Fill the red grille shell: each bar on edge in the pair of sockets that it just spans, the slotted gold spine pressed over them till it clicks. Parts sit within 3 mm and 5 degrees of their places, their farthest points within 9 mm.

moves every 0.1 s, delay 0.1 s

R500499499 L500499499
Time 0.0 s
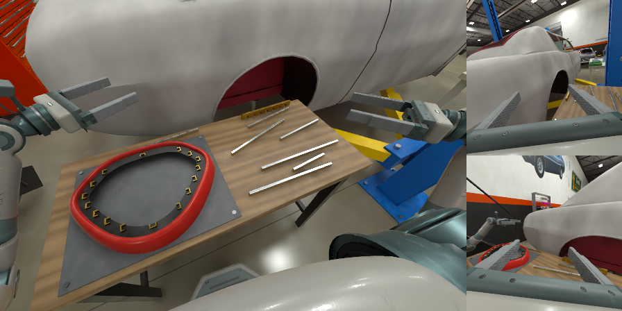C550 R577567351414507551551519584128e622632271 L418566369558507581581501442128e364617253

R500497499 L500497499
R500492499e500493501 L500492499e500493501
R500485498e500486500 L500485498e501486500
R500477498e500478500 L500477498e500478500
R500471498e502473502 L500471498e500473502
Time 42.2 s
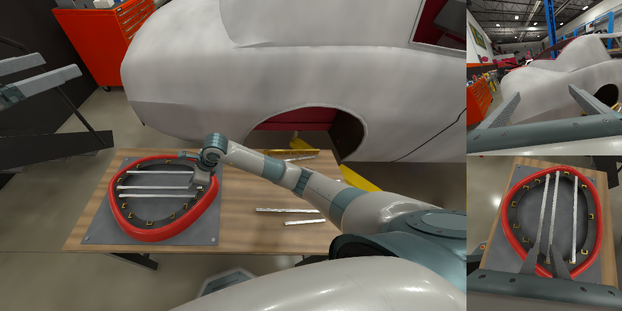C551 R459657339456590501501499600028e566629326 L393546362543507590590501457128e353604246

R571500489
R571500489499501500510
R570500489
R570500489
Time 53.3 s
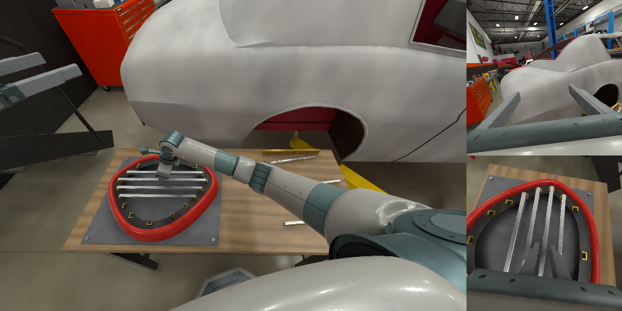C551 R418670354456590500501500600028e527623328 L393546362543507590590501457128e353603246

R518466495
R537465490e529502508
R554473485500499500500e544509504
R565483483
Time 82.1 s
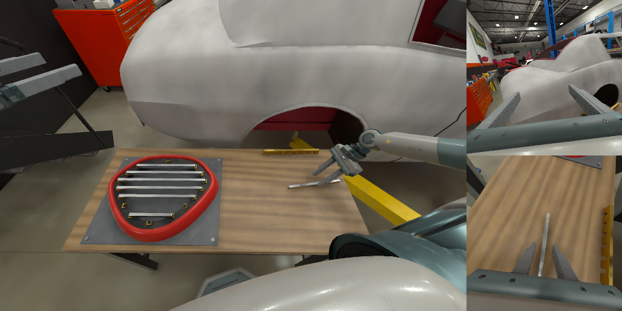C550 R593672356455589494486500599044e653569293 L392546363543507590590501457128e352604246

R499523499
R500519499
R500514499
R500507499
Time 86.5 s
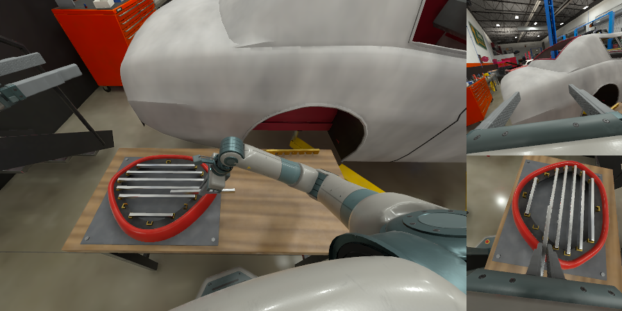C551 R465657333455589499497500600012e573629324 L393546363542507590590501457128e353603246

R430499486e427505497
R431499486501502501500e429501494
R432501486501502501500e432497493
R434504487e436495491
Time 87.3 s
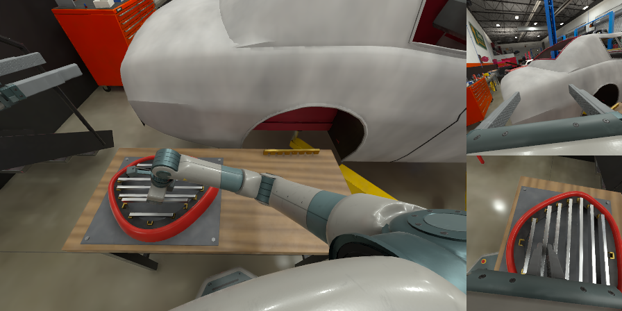C550 R420660325455589500500500600012e530630321 L393546363542507590590501457128e353603246

hold
R502499499500500500500
hold
hold
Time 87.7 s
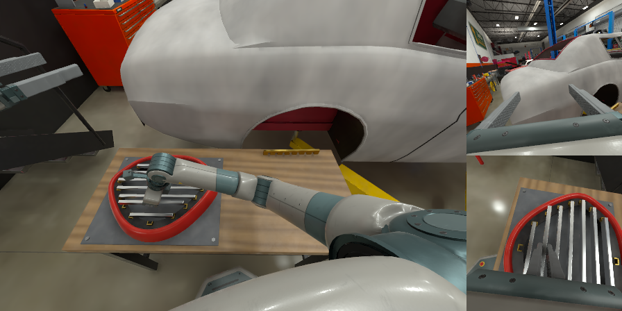C550 R417662324455589500500500600012e528631320 L393546363543507590590501457128e353604246

R502503500
R503507500500500499500
R503510500
R502510499
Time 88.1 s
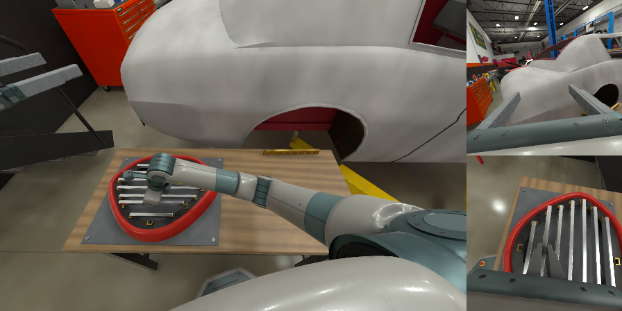C550 R418663324455589500500500600012e528631319 L393546363543507590590501457128e353604246

R502509499
R502508499
R502507500
R502506500
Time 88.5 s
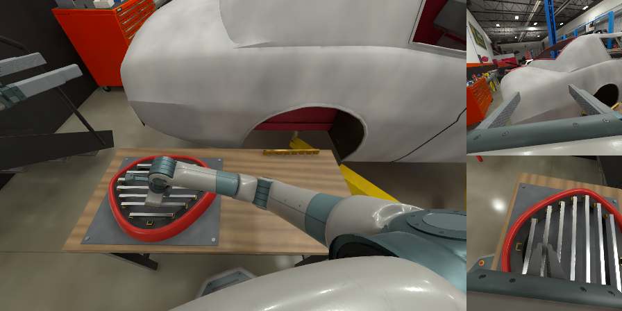C550 R418667324456590500500500600012e529631319 L393546363543507590590501457128e353604246

R501506500
R501505499
hold
hold
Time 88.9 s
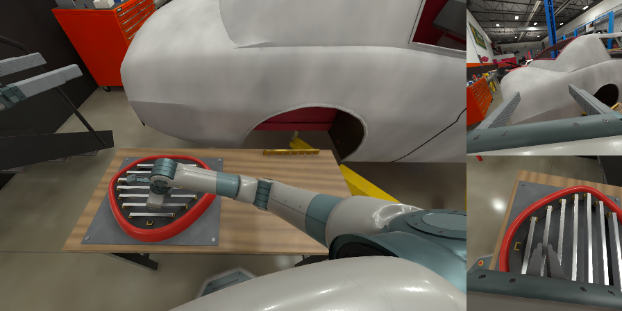C550 R418670324455590500500500600012e530632318 L393546363543507590590501457128e353604246

hold
hold
R501500499500500499516
hold
hold
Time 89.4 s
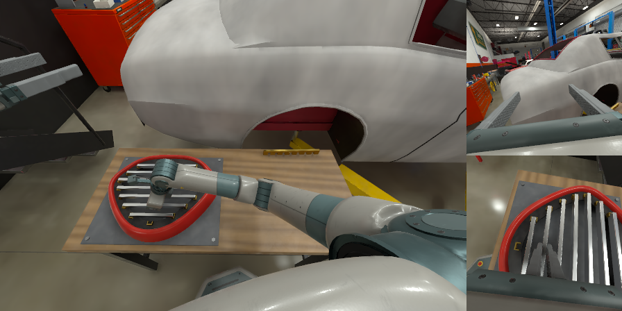C550 R418670324455589500501500600018e530632318 L393546363543507590590501457128e353604246

R501499500500500500500
R503491500
R505477501
R515466506
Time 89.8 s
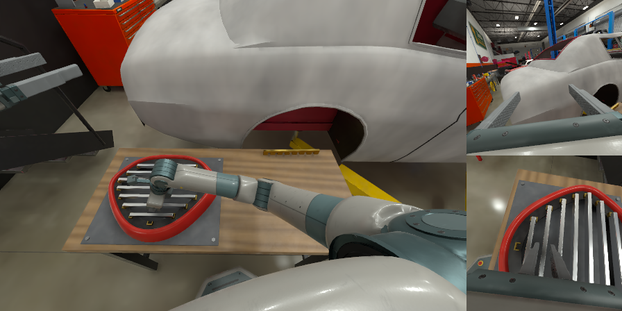C550 R418670324456590500501500600028e530632318 L393546363543507590590501457128e353604246

R531464515
R547471523e536495518
R557481528
R561489529500500501500
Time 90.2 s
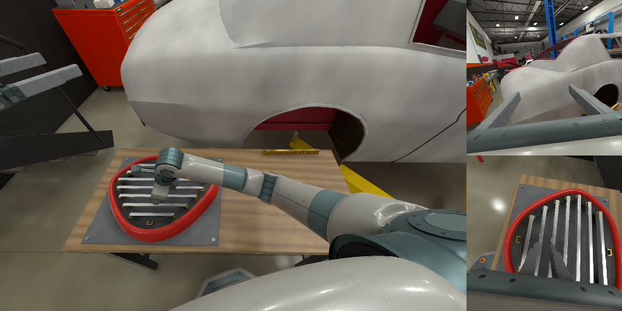C550 R426659329456590501501500600028e536629323 L393546363543507590590501457128e353604246

R562495530
R563498530500499501500
R563499530
R563499531e559492503
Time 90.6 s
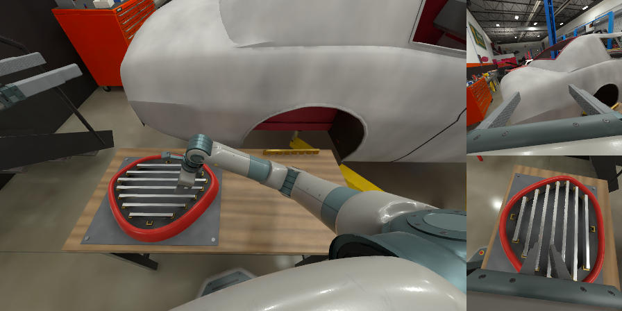C551 R446656339454589501501500600028e555628327 L393546362543507590590501457128e353604246

R562499530499500501500e558491500
R563499531e557489498
R563499530500500501500
R563498531
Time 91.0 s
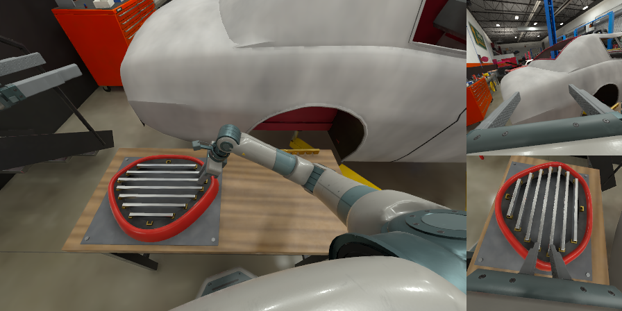C551 R467656349454589500500500600028e575625328 L393546362543507590590501457128e353604246

R563499530
R563499530500499501516
R563499530
R562498531
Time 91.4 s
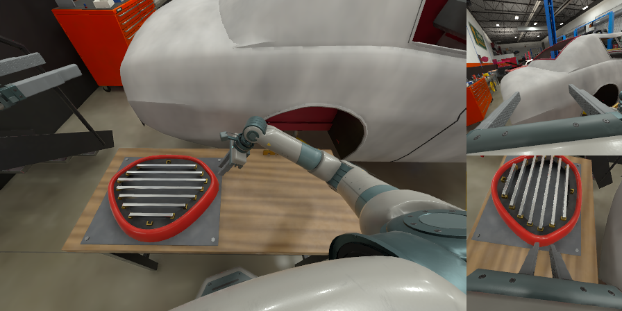C551 R490656361453588500499500600044e599618325 L393546362543507590590501457128e352604245

R562499531
R562499530500500501500e537481490
R562499530e534482489
R562499530e530482490
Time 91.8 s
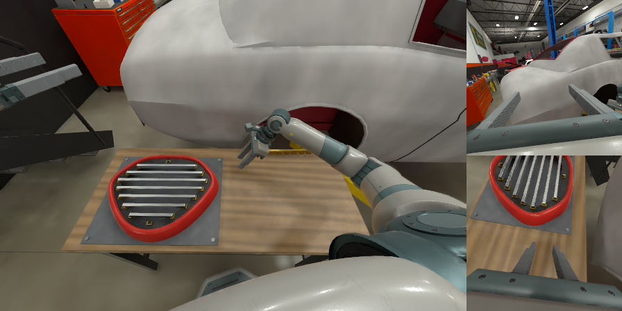C551 R509656371452588499499500600044e609612323 L393546362543507590590501457128e352604245

R562499530
R562499530500499501500
R562499530
R562499530
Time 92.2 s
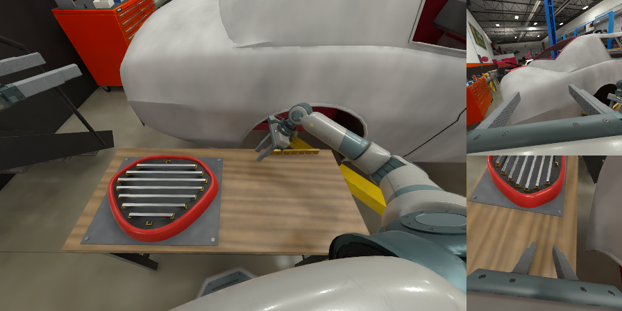C551 R532656383451587499498500600044e622604319 L393546362543507590590501457128e352604246

R562499530
R562499530501500500500
R562500530
R561504530500500501500
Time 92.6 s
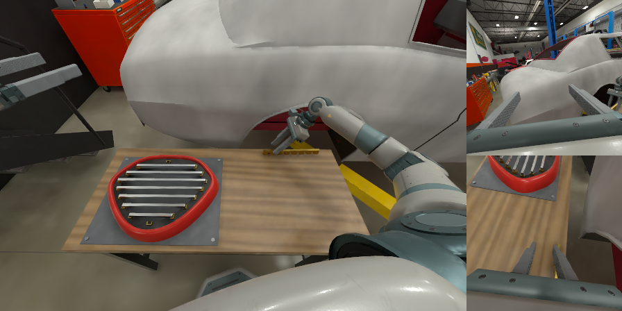C551 R550656392450587499498500600044e625600318 L393546363543507590590501457128e352604245

R560510529
R552518525
R540526518
R524525511501500499500
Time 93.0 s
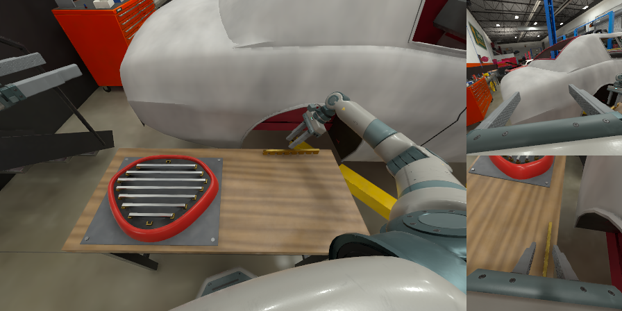C551 R570659402449586498498501600044e625597320 L393546363543507590590501457128e352604245

R511517504
hold
R501501499
hold
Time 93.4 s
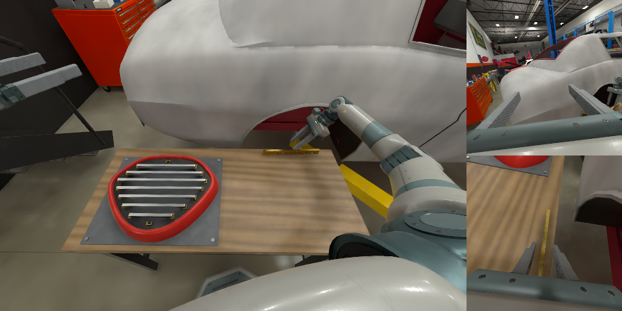C551 R577666405449586499497500600044e623598322 L393546362543507590590501457128e352604245

hold
R500508499
R500517500
R500523499
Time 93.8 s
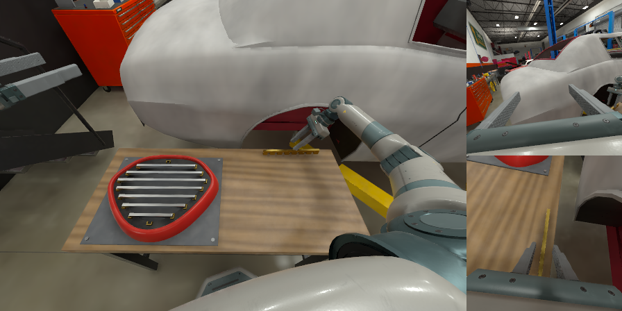C551 R577667405449586499498500600044e622599322 L393546362543507590590501457128e352604245

R500523499
R500519499
R500514499
R500507499
